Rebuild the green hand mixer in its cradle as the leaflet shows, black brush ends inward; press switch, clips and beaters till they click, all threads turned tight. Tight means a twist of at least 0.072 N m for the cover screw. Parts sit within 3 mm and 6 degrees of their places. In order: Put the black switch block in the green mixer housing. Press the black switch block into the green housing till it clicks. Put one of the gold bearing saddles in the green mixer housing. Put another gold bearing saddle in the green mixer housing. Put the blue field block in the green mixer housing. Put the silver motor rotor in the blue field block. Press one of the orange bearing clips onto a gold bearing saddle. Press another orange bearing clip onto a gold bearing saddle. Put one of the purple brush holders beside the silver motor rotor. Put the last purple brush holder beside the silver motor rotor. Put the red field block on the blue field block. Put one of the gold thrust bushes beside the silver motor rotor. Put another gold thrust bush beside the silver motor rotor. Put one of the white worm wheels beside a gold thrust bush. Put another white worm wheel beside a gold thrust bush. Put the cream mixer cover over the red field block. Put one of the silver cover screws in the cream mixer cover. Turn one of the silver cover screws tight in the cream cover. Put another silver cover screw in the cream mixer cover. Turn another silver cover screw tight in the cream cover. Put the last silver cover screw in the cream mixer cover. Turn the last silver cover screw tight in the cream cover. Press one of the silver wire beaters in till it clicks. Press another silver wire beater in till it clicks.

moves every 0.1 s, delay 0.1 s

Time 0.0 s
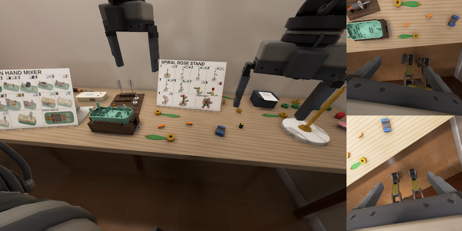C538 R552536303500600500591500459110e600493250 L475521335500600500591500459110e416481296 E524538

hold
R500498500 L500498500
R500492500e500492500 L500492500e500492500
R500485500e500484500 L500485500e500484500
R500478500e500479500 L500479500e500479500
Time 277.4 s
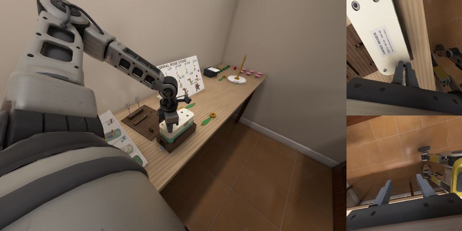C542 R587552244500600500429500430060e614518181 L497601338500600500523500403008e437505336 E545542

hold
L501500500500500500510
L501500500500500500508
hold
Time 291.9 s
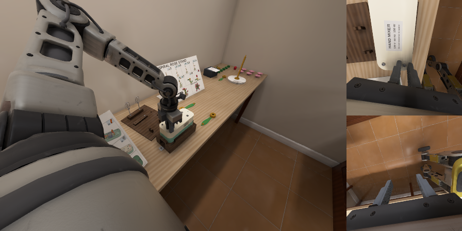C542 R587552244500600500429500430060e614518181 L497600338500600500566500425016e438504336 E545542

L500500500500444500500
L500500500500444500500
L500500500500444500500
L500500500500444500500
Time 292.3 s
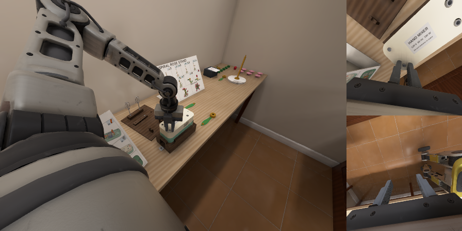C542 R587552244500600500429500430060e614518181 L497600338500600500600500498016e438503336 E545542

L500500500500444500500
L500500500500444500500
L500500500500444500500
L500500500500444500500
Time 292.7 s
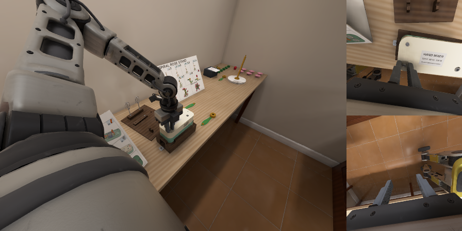C542 R587552244500600500429500430060e614518181 L497600338500600500569500572016e439502335 E545542

L500501500500444500500e502498500
L500501500500444500500
L500500500500444500500
L500500500500444500500
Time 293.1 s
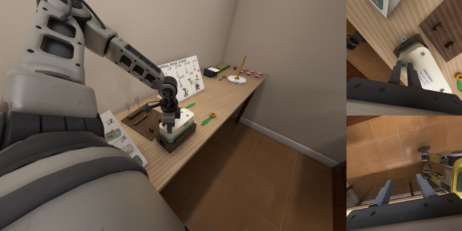C542 R587552244500600500429500430060e614518181 L497601338500600500493500600016e440500335 E545542

L500500500500444500500
L500500500500444500500
L500500500500444500500
L500500500500444500500
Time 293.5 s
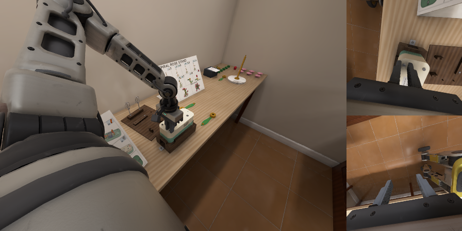C542 R587552244500600500429500430060e614518181 L497601338500600500421500562016e442498335 E545542

L500500500500444500500e505496500
L500500500500444501500
L500501500500445501500
L500501500500463500500
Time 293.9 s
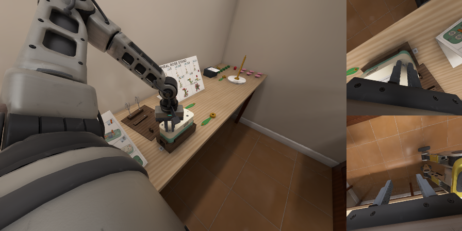C542 R587552244500600500429500430060e614518181 L497601338500600500401500484016e445497335 E545542

L500501501500485500484
L500500501500497500500
hold
hold
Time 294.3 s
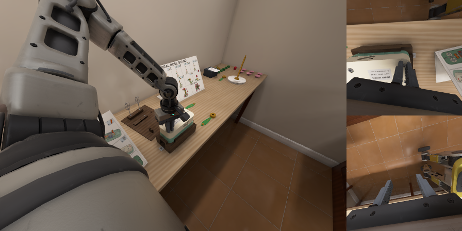C542 R587552244500600500429500430060e614518181 L497601338500600500412499452008e446495335 E545542

L500500501501502500500
L500501501501519500500
L500501501500540500500
L500501501500553500500
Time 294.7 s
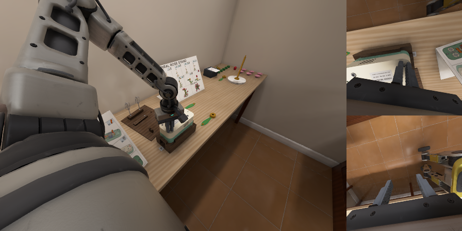C542 R587552244500600500429500430060e614518181 L497601338500600500405500469008e445496335 E545542

L500501501500556500500
L500501501500556500500
L500501501500556500500
L500501501501557500500
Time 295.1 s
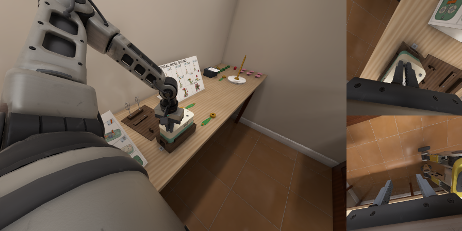C542 R587552244500600500429500430060e614518181 L497601338500600500413500548008e443498335 E545542

L501501501501557500500
L501501501500556500500
L501501501500556500500
L501501501500557500500
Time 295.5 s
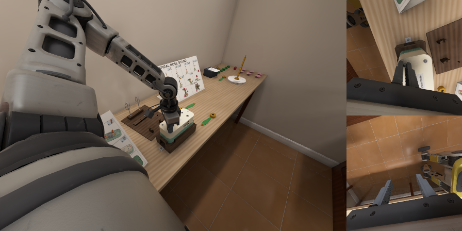C542 R587552244500600500429500430060e614518181 L497601338500600500477500597008e441500336 E545542

L501501501500557499500
L501501501500556499500
L501501501500556500500
L500501501500557500500
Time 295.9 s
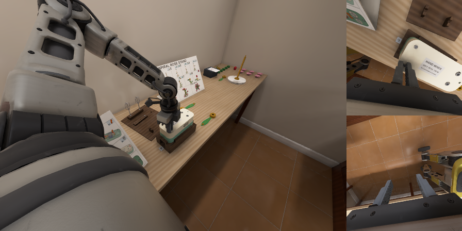C542 R587552244500600500429500430060e614518181 L497601338500600500557500582008e439502336 E545542

L500501501500557499500
L501501501500556499500
L501502500500556500500
L501502500500557500500
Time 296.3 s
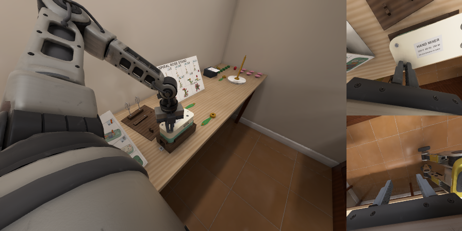C542 R587552244500600500429500430060e614518181 L497601338500600499599500514008e438503336 E545542

L500502500500557500500
L500502500500557500500
L500502499500557500500
L500502499499556500500
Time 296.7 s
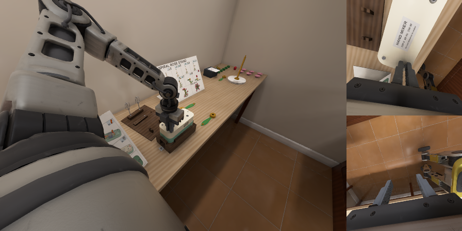C542 R587552244500600500429500430060e614518181 L497601339500600500576500436008e438504336 E545542

L499502499499555500500
L499502500500538500500
L499502500500516500500
hold
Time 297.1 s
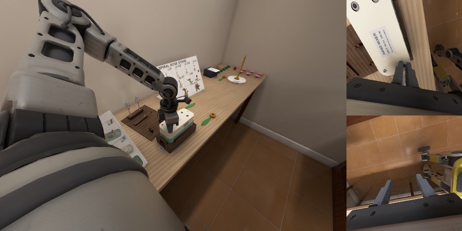C542 R587552244500600500429500430060e614518181 L497601338500600500523500403008e438505336 E545542

hold
L500500500
hold
hold
hold
L500500500500500500510
L500500500500500500508
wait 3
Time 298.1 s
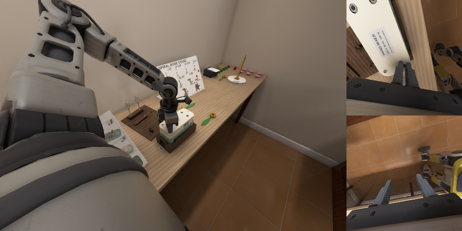C542 R587552244500600500429500430060e614518181 L497601338500600500522500402012e438505336 E545542

hold
hold
L500493500
L499481500
L492475506500493500500
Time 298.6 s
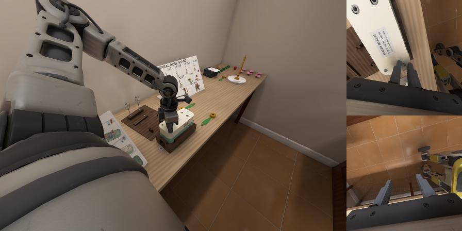C542 R587552244500600500429500430060e614518181 L497599338500600500522500402016e437504336 E545542

L480476514500483501510
L471485521500475501500
L466497525500470500500
L463505527500467500500e471514484
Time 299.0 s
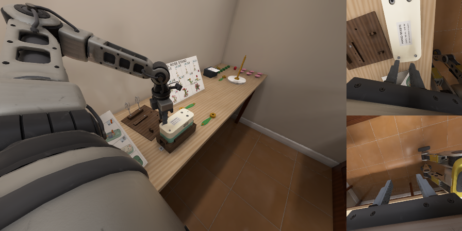C542 R587552244500600500429500430060e614518181 L488591345500600500548500412026e425507330 E545542

L460508529500465501500e483494485
L460507529500465501500
L467505524500471501500
L477504517501480501500
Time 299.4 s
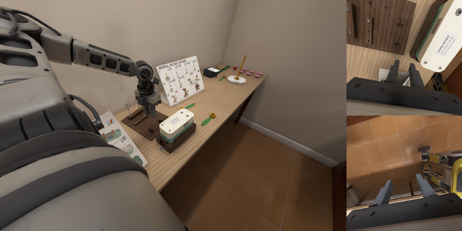C542 R587552244500600500429500430060e614518181 L471594357500600499584499446026e416508324 E545542

L489502508501491500500
L497500502500498500500
hold
hold
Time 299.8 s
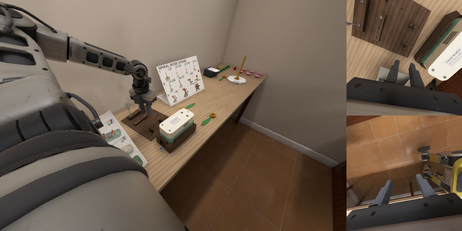C542 R587552244500600500429500430060e614518181 L467594360500600499590500457026e415506323 E545542

B502500500
B513500500
B528500500
B540500500
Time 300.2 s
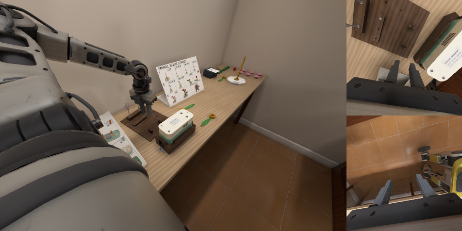C542 R587552244500600500429501430060e614518181 L468594360500600500590500457026e415506323 E545542

B543500499
B537500499
B521500500
hold
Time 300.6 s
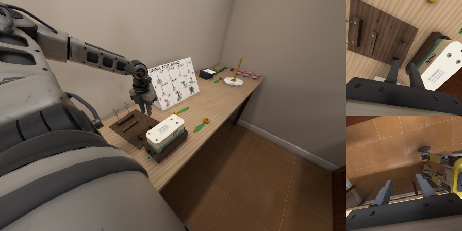C542 R587552244500600500429500430060e613518180 L467594360500600499590500457026e414506321 E545542

hold
hold
hold
hold
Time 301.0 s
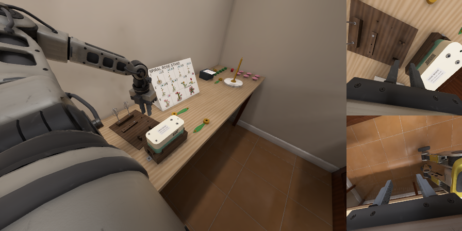C542 R587552244500600500429500430060e614518181 L467594360500600500590500457026e415506323 E545542

hold
L498501501500499500500
L490506508500491500500
L480513515500481500500
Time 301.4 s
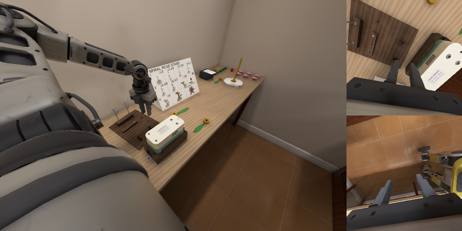C542 R587552244500600500429500430060e614518181 L466595361500600499591500459026e415506323 E545542

L469519522500472500500
L461523528500466500500
L458525531501463500500
L458526530501463500500
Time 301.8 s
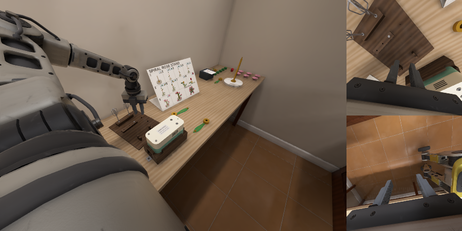C542 R587552244500600500429500430060e614518181 L452603371500600499600500502026e414509323 E545542

L463531526500468501500
L471536521500475501500
L484535512500486500500
L495529504
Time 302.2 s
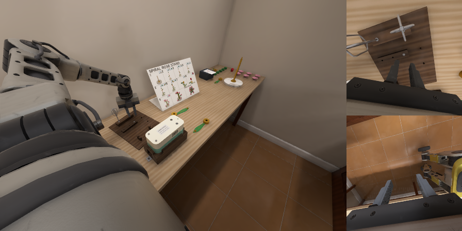C542 R587552244500600500429500430060e614518181 L438617381500600499590500544026e414521326 E545542

L501517500
hold
L500500500501500501500
hold
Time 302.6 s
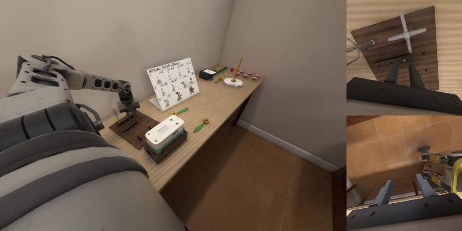C542 R587552244500600500429500430060e614518181 L438623382500600500589500545026e413530326 E545542

hold
L501509500
L501517500
L500519500
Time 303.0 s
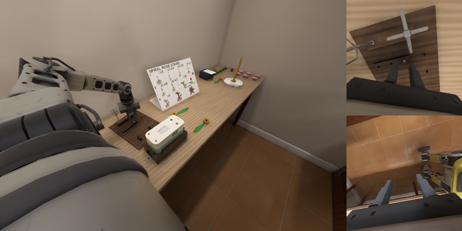C542 R587552244500600500429500430060e614518181 L438626382500600500589500545026e413531326 E545542

L500514501
L501507500
L500502500
hold
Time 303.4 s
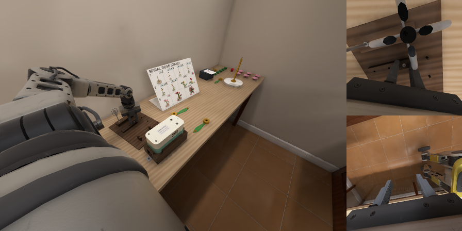C542 R587552244500600500429500430060e614518181 L438630382500600500589500545026e414537326 E545542

L499501500500500500474
hold
L500501500
hold
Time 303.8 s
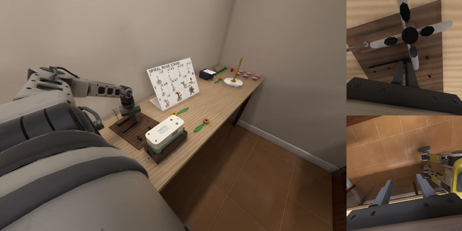C542 R587552244500600500429500430060e614518181 L438630382500600500589500545008e414537326 E545542

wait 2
L500487500
L501472500500499500500
L504460498500493500500
L509459494500485500500
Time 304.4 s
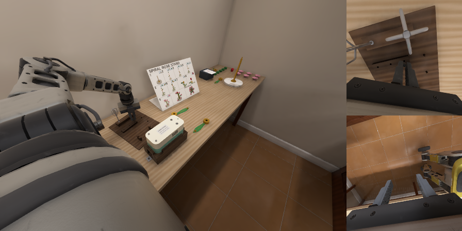C542 R587552244500600500429500430060e614518181 L438623382500600500588500547008e413531326 E545542

L517469490499472500500
L525481486499460499500
L528488484500454499500
L528489484500453500500
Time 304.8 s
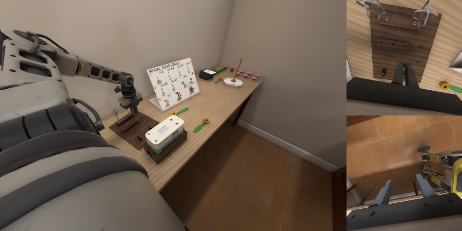C542 R587552244500600500429500430060e614518181 L446611377500600500558500581008e414517326 E545542

L528489484500452500500e507486502
L528489484500452500500
L529489484500452500500
L529489484500452499500
